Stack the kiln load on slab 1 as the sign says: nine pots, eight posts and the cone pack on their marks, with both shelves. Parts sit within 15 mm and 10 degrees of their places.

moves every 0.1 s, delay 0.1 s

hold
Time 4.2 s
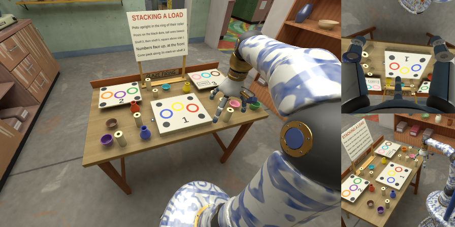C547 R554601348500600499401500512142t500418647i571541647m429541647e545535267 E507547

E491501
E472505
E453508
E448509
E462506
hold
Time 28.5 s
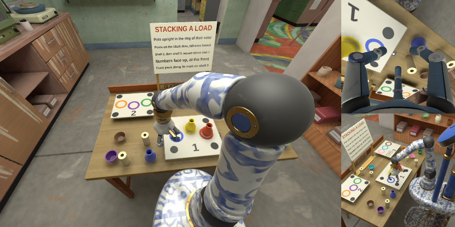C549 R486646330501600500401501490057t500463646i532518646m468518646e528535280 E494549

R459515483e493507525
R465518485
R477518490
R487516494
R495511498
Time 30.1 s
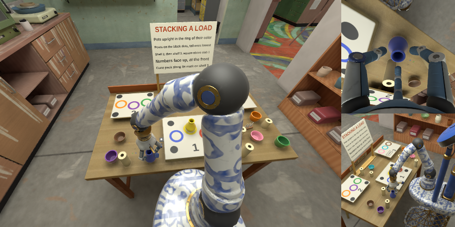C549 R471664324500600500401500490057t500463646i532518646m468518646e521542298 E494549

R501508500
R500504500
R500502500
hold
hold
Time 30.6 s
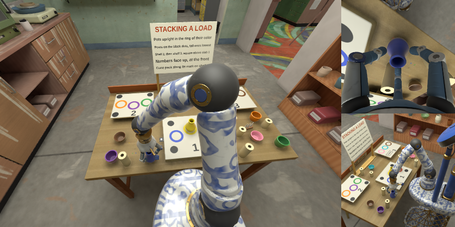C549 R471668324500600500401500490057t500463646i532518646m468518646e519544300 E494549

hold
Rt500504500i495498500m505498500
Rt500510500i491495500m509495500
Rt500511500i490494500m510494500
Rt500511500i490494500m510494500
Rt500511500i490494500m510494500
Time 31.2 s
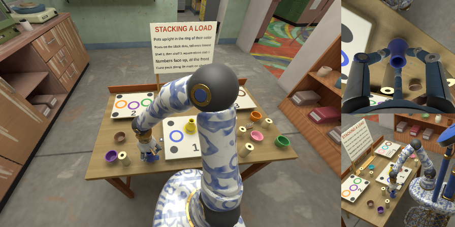C549 R471668324500600500401500490036t500474646i523513646m477513647e519544300 E494549

Rt500503501i498499500m502499500
Rt500503499i495497498m505497498
Rt500507496i490494494m510494494
Rt500510495i486492493m515491492
hold
R500495500i488493494m513492494
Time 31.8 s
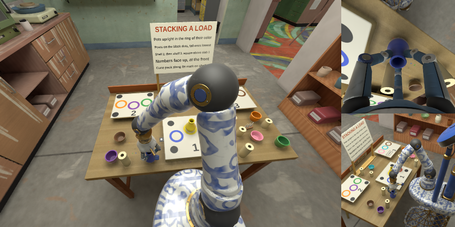C549 R471668324500600500401500490027t500478646i519511646m481511646e519544300 E494549

R501487500
R505477503
R510468508
R519467516
R528471524
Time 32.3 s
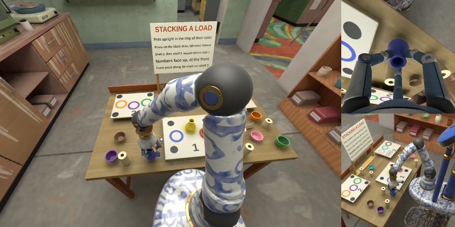C549 R473660325500600500401500490027t500478646i519510646m482511646e523540295 E494549

R534478529
R537485531
R539490532
R539493533
R538498532
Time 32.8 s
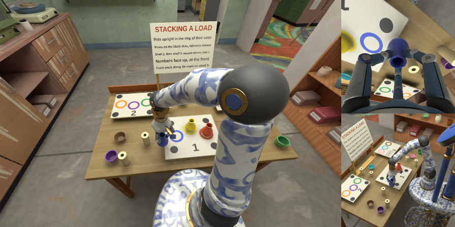C549 R490649340500600500401500490027t500478646i519510646m482511646e531537289 E494549

R536504530m512491493
R529510524
R520515517
R511517509
R504514503
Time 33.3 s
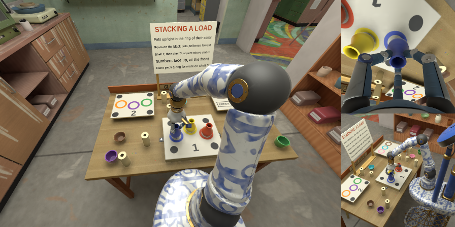C549 R506653354499600500401499490027t500478646i519510646m481510646e537541297 E494549

R500510500
R500507499
hold
R500500500
R500500500
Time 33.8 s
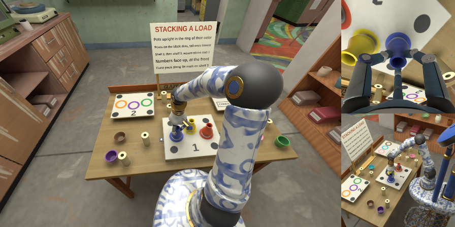C549 R507658355500600500401500490027t500478646i518510645m481510646e538542300 E494549

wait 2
Rt500505498i494497498m506496498
Rt500501500i499500500m501500500
R500499500t500499500i501500500m499500500
R500499500t500498500i501501500m499501500
R500498500t500498500i502501500m498501500
R500496500t500497500i502501500
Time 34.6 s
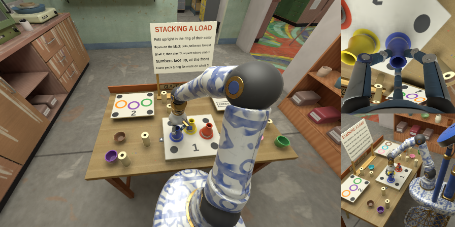C549 R507658355500600500401500490032t500476646i520512646m479512646e538542300 E494549

R500489500500501500500t500491500i508504500m492504500
R500481502500502501500t500486500i512507500m488507500
R499473508501505502500t500487500i513507500m487507500
R496469517501509503500
R493477530502513504500m495503500
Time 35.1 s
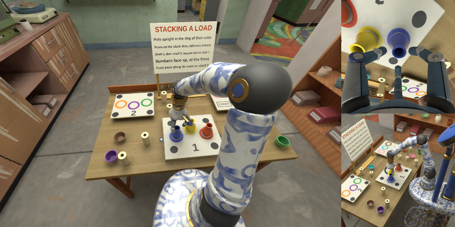C549 R507649357498600501400498495059t500462646i532518646m468518647e537540296 E494549

R491489542502516505500
R490499548502517506500
R489503549503517506500
R489504548504518506500
R489504548504518506500
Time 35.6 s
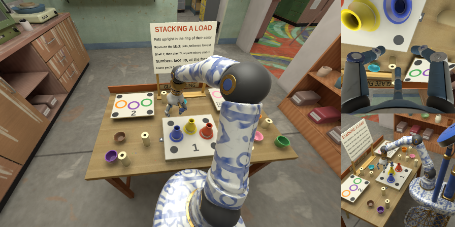C549 R502645380490599506403489524064t500460646i535520646m465520646e538546307 E494549

R489504549503518506500
R489505549503518506500
R489505549504518506500
R489505549504518506500
R489504549504518506500
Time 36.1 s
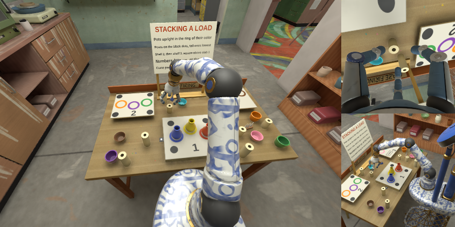C549 R495647408483597516420477555065t500460646i535520646m465520646e533561325 E494549

R489504549504518506500
R489504546504517506500
R491504541503515505500
R492503532503512504500
R494502523503508503500
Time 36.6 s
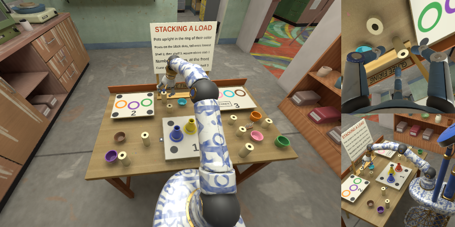C549 R490649429480595524439469573065t500460646i535520646m465520646e527576335 E494549

R497501514502505502500
R499501508501503501500
hold
R500500501
hold
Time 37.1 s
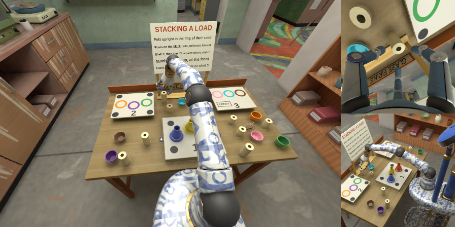C549 R489650434480594527445466576065t500460646i535520646m465520646e524584339 E494549

hold
R499507499
R498516498
R498524498
R500528499
R500526500
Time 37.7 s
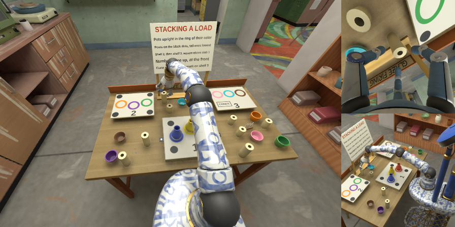C549 R488655434480594527445466576065t500460646i535520646m465520646e524585339 E494549

R500520500
R500512500
R500506500
hold
hold
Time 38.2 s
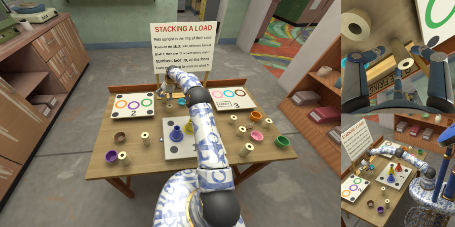C549 R488665434480594528445466576065t500460646i535520646m465520646e524588340 E494549

hold
Ri491495501m509495501
hold
Ri491495501m509495501
Ri490495500m510494500
Ri490495499m511494499
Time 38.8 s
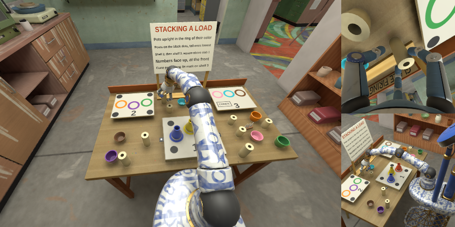C549 R488665434480594528445466576053t500460646i528516647m472516648e524588340 E494549

Ri489495499m512494498
Ri487495498m513495497
hold
Rm512498497
Ri488497497
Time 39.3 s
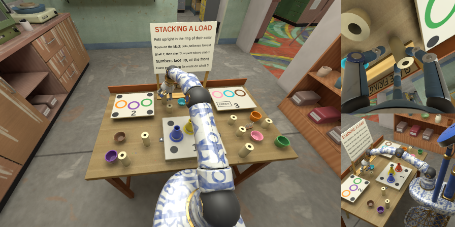C549 R488664434480594528445466576048t500460646i525512649m474511649e524588340 E494549

hold
hold
R500492499
R502481499
R507467495
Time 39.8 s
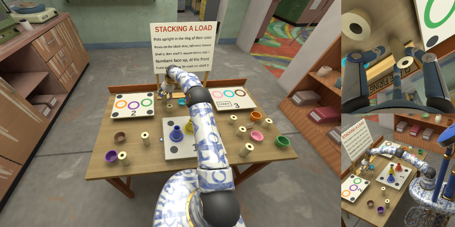C549 R488663434480594527445466576048t500460646i525512649m474511649e524587340 E494549

R514459489
R523459482
R532465476e527458477
R539474471500500500500e531459473
R543482468
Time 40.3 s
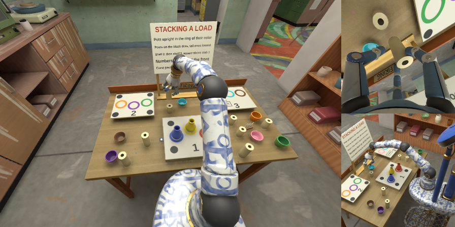C549 R500644425480594528445465576048t500460646i526511649m474511649e532571332 E494549

R544488467
R545492467
R546496466
R546499466
R545501466
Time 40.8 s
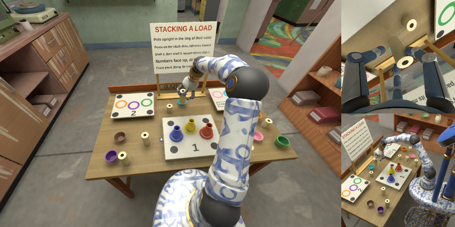C549 R523640408480594529446465576048t500460646i526511649m474511649e546554316 E494549

R546502467
R546504467
R545507467499500499500
R543511468
R540515470
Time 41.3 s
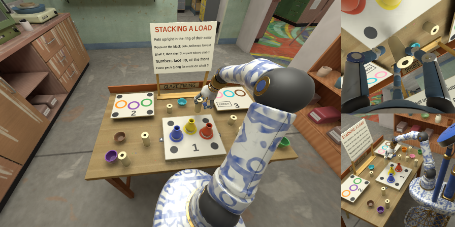C549 R546642391480594528445465576048t500460646i526511649m474511649e555546302 E494549

R532520476
R522522484
R511520493
R504516497
R501511499
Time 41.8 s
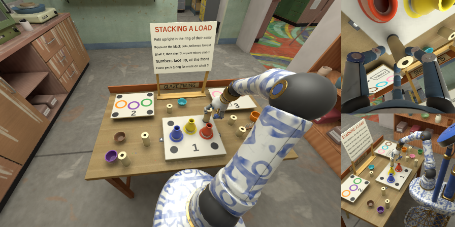C549 R559652382480594528445466576048t500460646i526511649m474511649e562547297 E494549

R500507500
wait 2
Ri491498498m509498498
Ri497499499m503499499
R499502499i501500500m499500500
R499500499t500498500i501500500m499501500
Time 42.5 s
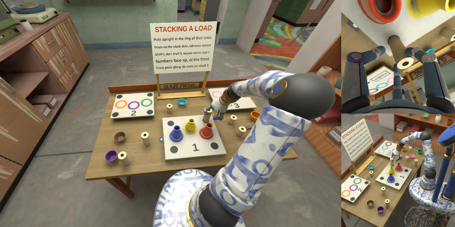C549 R559654382480594528445465576049t500460646i525513649m473512649e563548299 E494549

R500492500t500497500i502501500m499501500
R501482499t500496500i502501500m499501500
R505472494498500499500t500494500i505504499m496504499
R510468487497500498500i508506498m492506498
R519475476496500497500t500498500i508506498m493506498
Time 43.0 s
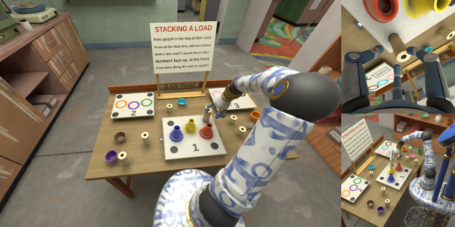C549 R560646380481595526445467577058t500455646i529515649m470514649e561545295 E494549

R526486467495500496500t500501500i505504498m496505498
R531494462494500496500t500503500
R533499460493500496500t500504501
R533501459493500496500t500504500
R533502459493500495500t500504500m501500500
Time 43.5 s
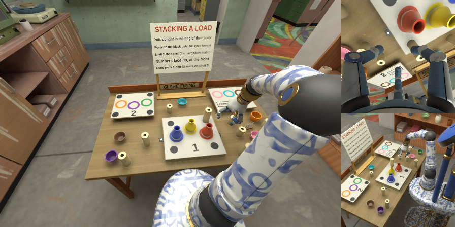C549 R575640361487598518443478579066t500456647i535520647m465520646e556540285 E494549

R532502460493500495500t500503500
R532504460493500496500i499500500
R533506460493500496500
R532510460494500495500
R528515465494500496500
